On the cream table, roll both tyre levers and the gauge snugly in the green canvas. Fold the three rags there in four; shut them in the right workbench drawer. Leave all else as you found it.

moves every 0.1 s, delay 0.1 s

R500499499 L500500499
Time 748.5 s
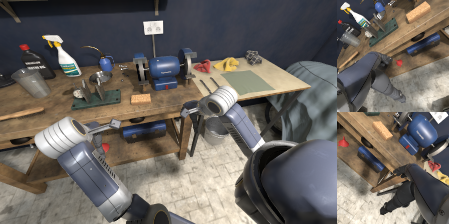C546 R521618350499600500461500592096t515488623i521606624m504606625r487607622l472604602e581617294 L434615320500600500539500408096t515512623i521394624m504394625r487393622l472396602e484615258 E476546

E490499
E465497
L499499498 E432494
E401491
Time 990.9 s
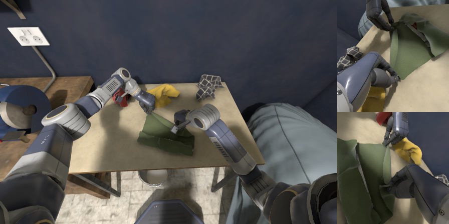C550 R512641342500600500454500589000t517542625i520556626m504551628r487547622l472549609e573628272 L471647371502600499403502525000t515462625i517449626m506455563r490457556l478459551e422585310 E497550

hold
hold
hold
hold
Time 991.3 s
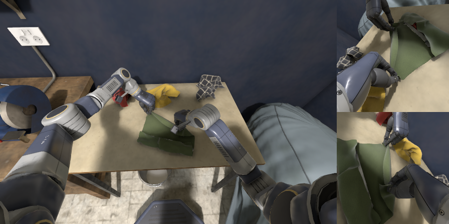C550 R512641342500600500453500589000t517542625i520556626m504551628r487547622l472549609e573628272 L471647371502600499403502525000t515462625i517449626m506455563r490457556l478459551e422585310 E497550

hold
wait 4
R504496503500503500500
R508493507500506500500
R509491508500507500500
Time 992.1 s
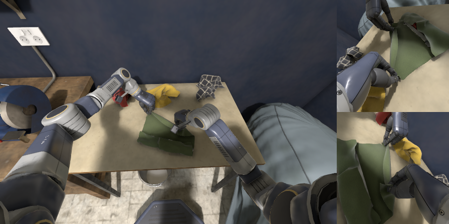C550 R513640344500600500458500591000t517542625i520557626m504551628r487547622l472549609e573627274 L471647371502600499403502525000t515462625i517449626m506455563r490457556l478459551e422585310 E497550

R509491508500507500500
R509491508501508500500
R509493508501508500500
R509497509500509500500
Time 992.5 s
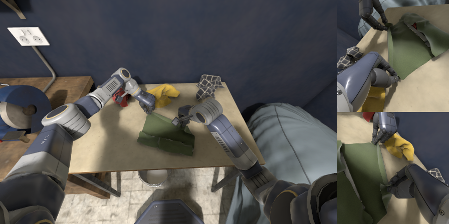C550 R517636347500600500468500595000t517542625i520556626m504551628r487547622l472549609e574626276 L471647371502600499403502525000t515462625i517449626m506455563r490457556l478459551e422585310 E497550

R510502509500511500500
R510505509500512499500
R510506509500512499500
R510506510500511500500
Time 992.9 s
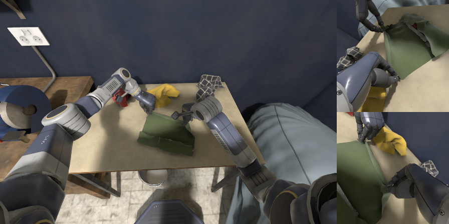C550 R521638351500600500482500598000t518542625i520557626m504551628r487547622l472549609e573626277 L471647371502600499403502525000t515462625i517449626m506455563r490457556l478459551e422585310 E497550

R510506509500511500500e501498503
R509508508501510499500
R508510506501509499500
R508511505500508500500
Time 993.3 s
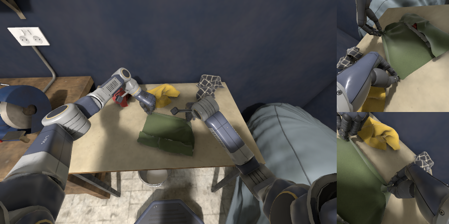C550 R524642356500600500499500600000t518542625i521557626m504551628r487547622l472549609e572626277 L471647371502600499403502525000t514462625i517448626m506455563r490457556l478459551e422585310 E497550

R509511506500508499500
R509512506500508499500
R508511505500508499500
R505507502
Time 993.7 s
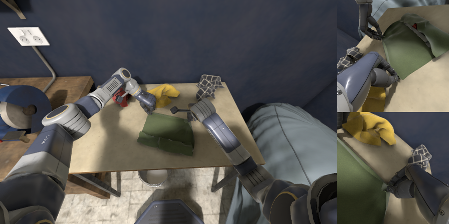C550 R527647359500600500511500599000t520545624i521558626m505542623r487547622l472549609e571627277 L471647371502600499403502525000t514461625i516447626m506455563r490457556l478459551e422585310 E497550

R503502500
hold
hold
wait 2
R501500506500499500500 L496500501500497501500
